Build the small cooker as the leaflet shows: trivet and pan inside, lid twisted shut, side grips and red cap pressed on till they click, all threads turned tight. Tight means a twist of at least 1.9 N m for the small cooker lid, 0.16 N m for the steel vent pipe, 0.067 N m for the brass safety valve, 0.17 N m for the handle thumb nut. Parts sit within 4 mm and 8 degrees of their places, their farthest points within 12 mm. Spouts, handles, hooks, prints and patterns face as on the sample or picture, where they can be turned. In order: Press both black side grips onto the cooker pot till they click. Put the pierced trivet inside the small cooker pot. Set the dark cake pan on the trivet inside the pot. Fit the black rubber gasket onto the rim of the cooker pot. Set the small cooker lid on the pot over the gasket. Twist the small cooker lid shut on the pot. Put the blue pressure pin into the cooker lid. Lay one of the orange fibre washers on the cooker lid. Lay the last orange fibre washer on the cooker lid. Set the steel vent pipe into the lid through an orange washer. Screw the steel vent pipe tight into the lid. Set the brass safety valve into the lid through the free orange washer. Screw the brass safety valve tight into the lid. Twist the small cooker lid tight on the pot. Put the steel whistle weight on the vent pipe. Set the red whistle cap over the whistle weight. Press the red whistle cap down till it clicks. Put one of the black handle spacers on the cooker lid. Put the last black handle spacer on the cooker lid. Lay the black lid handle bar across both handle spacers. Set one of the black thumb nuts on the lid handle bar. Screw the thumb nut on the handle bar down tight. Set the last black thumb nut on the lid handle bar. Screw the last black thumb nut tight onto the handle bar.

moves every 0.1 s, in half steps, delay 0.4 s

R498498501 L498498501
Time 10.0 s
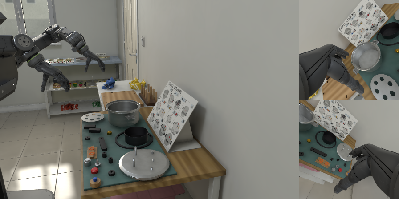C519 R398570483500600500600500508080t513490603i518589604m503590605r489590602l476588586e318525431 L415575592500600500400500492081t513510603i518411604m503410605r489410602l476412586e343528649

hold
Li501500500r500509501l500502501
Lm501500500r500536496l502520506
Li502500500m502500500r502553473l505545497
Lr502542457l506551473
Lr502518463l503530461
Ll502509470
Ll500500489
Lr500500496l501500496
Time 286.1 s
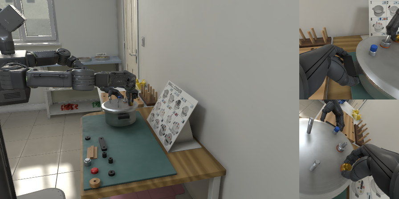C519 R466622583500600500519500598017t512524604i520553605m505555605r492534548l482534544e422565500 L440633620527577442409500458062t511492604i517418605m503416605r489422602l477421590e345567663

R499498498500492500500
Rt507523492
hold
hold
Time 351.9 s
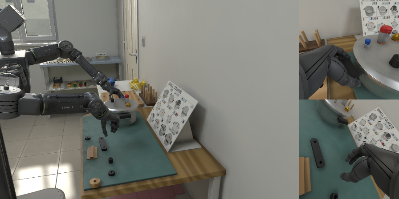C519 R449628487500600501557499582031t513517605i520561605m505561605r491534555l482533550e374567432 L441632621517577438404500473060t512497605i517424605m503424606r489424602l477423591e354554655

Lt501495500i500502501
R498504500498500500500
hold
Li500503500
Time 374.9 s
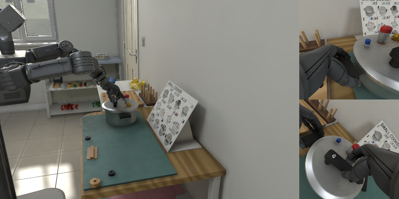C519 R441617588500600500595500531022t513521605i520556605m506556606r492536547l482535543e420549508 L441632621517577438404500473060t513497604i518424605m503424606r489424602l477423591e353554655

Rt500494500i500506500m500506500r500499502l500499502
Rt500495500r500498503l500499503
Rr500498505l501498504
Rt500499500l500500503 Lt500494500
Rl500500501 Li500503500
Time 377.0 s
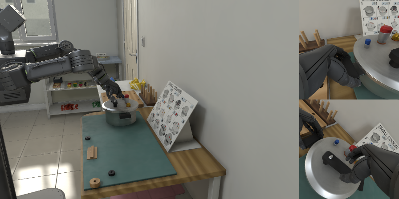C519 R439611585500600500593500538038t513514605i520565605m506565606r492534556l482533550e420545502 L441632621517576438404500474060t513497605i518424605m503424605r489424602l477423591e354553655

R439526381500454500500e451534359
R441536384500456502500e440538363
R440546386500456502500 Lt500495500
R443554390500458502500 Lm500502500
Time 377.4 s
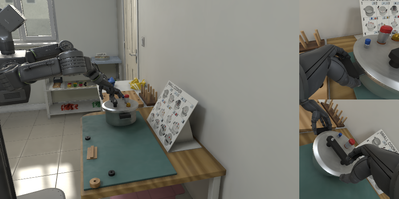C519 R431609567501600500579499562039t513514605i520565605m506565606r492534556l482533550e415546479 L441632621517577438404500474060t512497604i518424605m504424605r489424602l477423591e354553655

R446566395500460502500e413574387
R449576402500464502500e412574403
R457586418498472500500e424560431
R465592437498478500500e446542459
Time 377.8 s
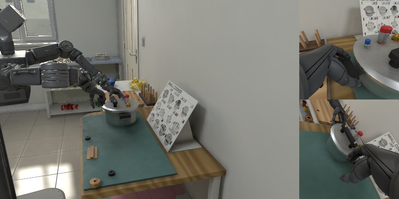C519 R422616548501600501560499580039t513514605i520565605m506565606r492534556l482533550e404554456 L441632621517577438404500474060t512497604i518424605m504424605r489424602l477423591e354553655

R477584458e472528481
R486568474 Lm500502500
R491542488
R495522495
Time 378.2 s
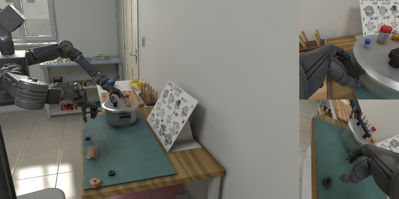C519 R415630533500600500545499589039t513514605i520565605m506565606r492534556l482533550e391565442 L441632621517577438404500473060t512497604i517424605m503424605r489424602l477423591e354553655

hold
hold
hold
hold
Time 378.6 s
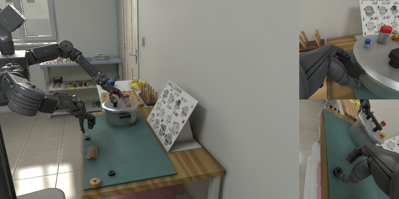C519 R413639530500600500543500590039t513514605i520565605m506565606r492534556l482533550e389567441 L441632621517577438404500473060t512497604i517424605m503424605r489424602l477423591e354553655

Lt501495500
R498498501
hold
R497498503
R498498501 Li501503501
hold
Lt500494501
Li500503500
hold
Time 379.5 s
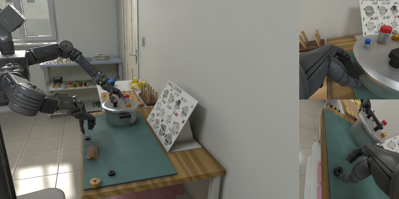C519 R413640530500600500543500590039t513514605i520565605m506565606r492534556l482533550e390567441 L441632621517577438404500474060t513497604i518424605m503424605r489424602l477423591e354554655

R498508500 Li499503500
R498522500
R496538499
R496546499
R496544499
R498536500
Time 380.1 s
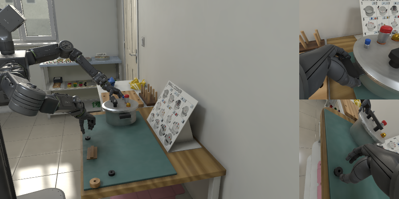C519 R413640530500600500543500590039t513514605i520565605m506565606r492534556l482533550e390567442 L441632621517577438404500474060t512497605i518424606m503424605r489424602l477423591e354553655

R498524500 Lt501495500
Li500503500
hold
Rt500503500i500498500m500497500
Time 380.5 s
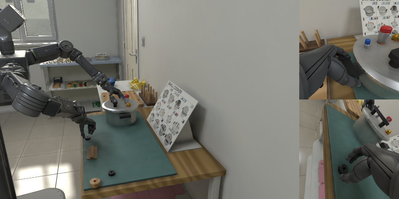C519 R413648530500600500543500590039t513514605i520565605m506565606r492534556l482533550e393569444 L441632621517577438404500474060t512497605i518424606m503424605r489424602l477423591e354553655

Rt500506500i500495500m500494500
Rt500506500i500495500
Rt500505500i500494500m500494500
Rt500505500i500494500m500494500 Li500503499
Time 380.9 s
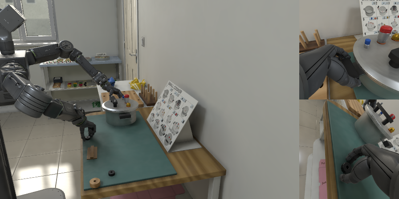C519 R413650530500600500543500590038t513514605i520565605m506565606r492534556l482533550e393569444 L441632621517577438404500474060t513497605i518424605m503424605r489424602l477423591e354553655

Rt500505500i500494500m500494500
Rt500503500i500494500
Rt500500499i500494499m500499499
Rt500507498i499498499m499496498 Li499503501
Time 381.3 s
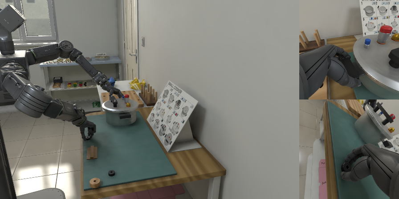C519 R413650530500600500543500590024t513521605i520558606m506557606r492534556l482533550e393569444 L441632621517577438404500474060t513497605i518424605m503424605r489424602l477423591e354553655

Rt501514497i499497499m499494498r500500498l500500498
Rt501515496i499497499
Rt501512497i499495499m500494498r500500497
Rl501500498
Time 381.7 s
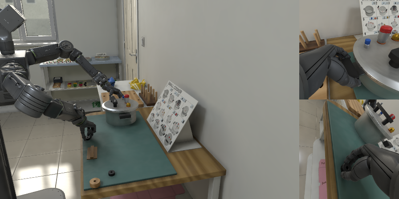C519 R413650530500600500543500590021t513521605i520554605m505555605r492534555l482533550e393569444 L441632621517577438404500474060t513497605i517424605m503424605r489424602l477423591e354553655

Rr500500498 Lt500495500
Rt500511497r500500498l500500498
Li500503500
Ri499495498r500500498l500500498
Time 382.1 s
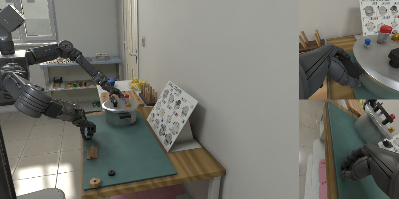C519 R413650530500600500543500590019t513523604i520554606m505556606r492533552l483533546e393569444 L441632621517577438404500474060t513497604i517424605m503424605r489424602l477423591e354553655

R498492501
R500476502r500500498l500501498
R502452509
R505426522500502500500
R511410540500504500500r500501499l500501499
R517406559500506500500 Li501503501
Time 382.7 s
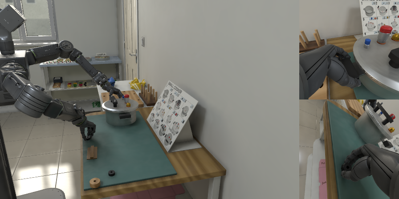C519 R413649530500600500543500590019t513523604i520554605m505556606r492533550l482533545e393569444 L441632621517577438404500474060t513497604i517424605m503424605r489424602l477423591e354553655

R523410577500508500500
R528416591500508500500
R532424600500508500500t500511497r499501499
R533432604
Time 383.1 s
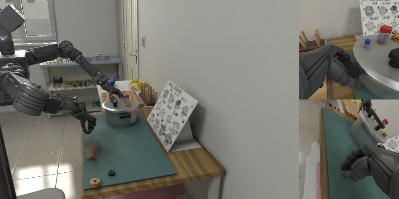C519 R415637534500600500544500590019t513523604i520554605m505556606r492534548l482535543e394566445 L441632621517577438404500474060t512497604i517424605m503424605r489424602l477423591e354553655

R534438609502508499500 Li499502500
R536442611502508499500
R535448613502508499500t500513497i499494499m500493498r500501500
R535452613500508498500t500514496i499494498m500492497
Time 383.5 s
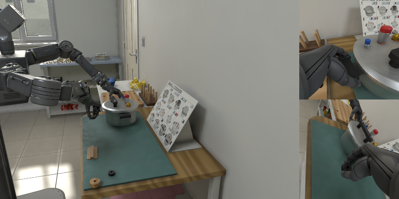C519 R420624549500600499548501588019t513523604i520554605m505556606r492535547l482535543e406561458 L441632621517577438404500473060t513497604i518424606m503424605r489424602l477423591e354554655

R537456615500508498500t500515496i499493498m500491497
R539462616500508498500 Li500502499
R537470615502508499500
R536480609502508499500
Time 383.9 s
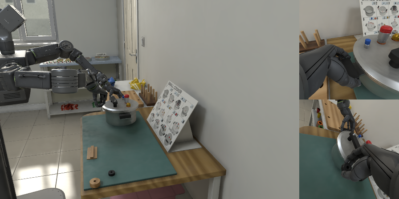C519 R426615568500600500552500586019t513523604i520554605m505556606r491535547l482535543e416556476 L441632621517577438404500473060t513497604i518424606m503424605r489424602l477423591e354554655

R531494596e509500601
R523510567e504502571
R513520540500502498500e502510544
hold
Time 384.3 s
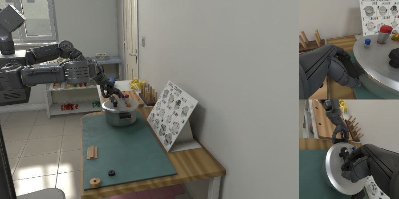C519 R434608589500600500556501583019t512523604i520554605m505556606r491536547l482535543e421554495 L441633621517577438404500474060t513497604i518424605m503424605r489424602l477423591e354554655

Lt500494500i499503501
hold
hold
hold
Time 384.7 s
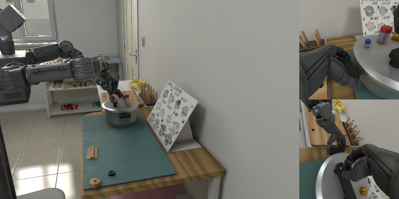C519 R437610599500600500557501582019t512523604i520554605m505556606r491536547l482535543e421554505 L441632621517577438404500474060t513497604i518424605m503424605r489424602l477423591e353554655

hold
R499500498
Li500503500
R499500498
Lt500494501
hold
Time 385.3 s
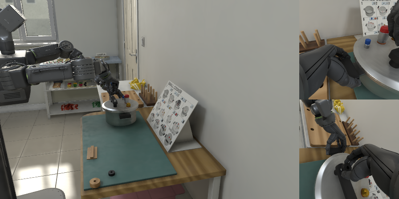C519 R437611599500600500558500582019t512523604i520554605m505556606r491536547l482535543e421555505 L441632621517577438404500474060t513497604i517424605m503424605r489424602l477423591e353554655

hold
Lt500493500i500502500
hold
R498500500
R496500501500500498500t502516495
R495502503 Lt499494500
R496502501 Li501503501
R498506500
R498510500
R498512500 Li500503500
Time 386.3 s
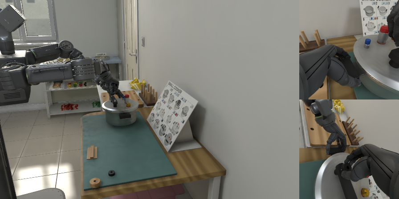C519 R437611599501600500558500582019t513523604i520554605m505556606r491536547l482535543e421555505 L441632621517577438404500474060t513497605i517424605m503424605r489424602l477423591e353553655

R498514500
R498510500 Li499503500
R498506500
hold
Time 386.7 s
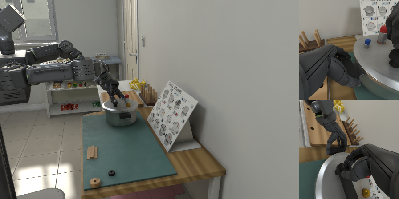C519 R437613599501600500558500582019t513523604i520554605m505556606r491536547l482535543e421556505 L441632621517577438404500473060t513497605i518424606m503424605r489424602l477423591e353554655

Rt500515496m500491496
Lt500495500i500503500
hold
R499502498500508500500t501520494i499492498m499490496
R500502498500536502500t502527489i498489496m499487494
R501502496500566502500t501520493i499492497m499490496
R501502496500588502500t500505499i500498499m500497499e496492554
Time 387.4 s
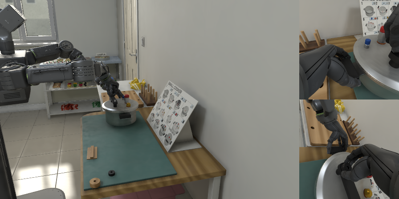C519 R437614599501600500558499582019t513522604i520553605m506555605r491536547l482535543e421557505 L441632621517577438404500473060t512497604i518424605m503424605r489424602l477423591e354554655

R499502496500590500500t500499500i500501500m501500500e489468563
R499500496500566498500t500498500i499501500m501501500e489466555
R499498498500524498500t500499500m500499500e492470525
R500490498500462500500t500499500i499500500m499500500 Li499503500
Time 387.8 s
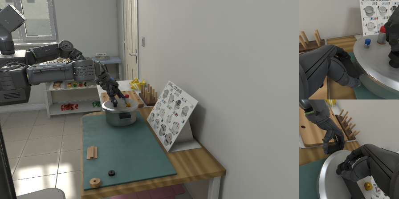C519 R437614599499600500583501556020t513522604i521554605m505556605r491536547l482535543e421556509 L441632621517577438404500473060t513497604i518424605m503424605r489424602l477423591e354554655

R502484499500410500500t500495500i500504500m500504500e504492446
R504484499500378500500t500491500i500512500m500510499r500500501l500499503e506504438
R502488500502366500500i500510500m500508500r500498505
R498492501504364499500t500496500r500499504l500498505 Lt500494501
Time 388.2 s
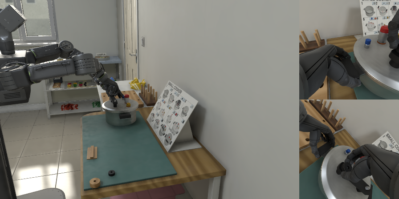C519 R437614599500600500589501545023t513521604i520555605m506557606r491536547l482535543e420551514 L441633621517576438404500474060t513497604i518424605m503424605r489424602l477423591e353554655

R491496502504364499500t500502500i500498500m500498500l500500503
R492500500504362499500r500500502l500500502 Li500503500
R492506498504360501500t500504500i500498500r500499504l501500502 Lt500494500
R499508498505358503500t500505500i500496500m500495500l501499502
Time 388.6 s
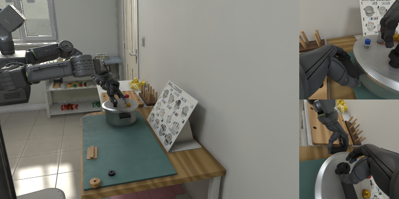C519 R437612599499600498528503596040t513513604i520566605m506566605r492534551l482533547e421553505 L441632621517577438404500474060t513497605i517424605m503424605r489424602l477423591e353554655

R501508496505364503500i500496500e487532610
R500504498505402503500t500504500i500496500m500495500e485510593 Li501503500
R498498500504446501500t500504500i500496500m500495500
Rt500504500i500496500m500495500
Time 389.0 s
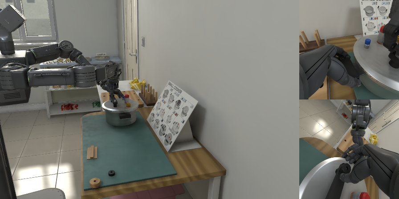C519 R437613599501600498460502592032t513517604i520562605m506562605r492534555l482533549e421566510 L441632621517577438404500474060t513497605i517424605m503424605r489424602l477423591e353553655

Rt500499500i500496500m500495500
R499500498i500496500m500499500
Ri500496500 Li499503500
R499500498498526500500t500507499i500498500m499496499 Lt499495500
